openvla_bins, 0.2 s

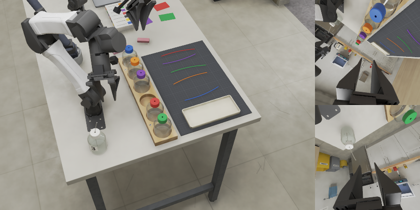R -157 -23 1143, 11 98 18, 99 -10 -7, 36. L -69 -301 1380, 29 95 -8, 77 -18 61, 30. Camera 1096, -1 -62 -78

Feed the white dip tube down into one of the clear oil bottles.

done
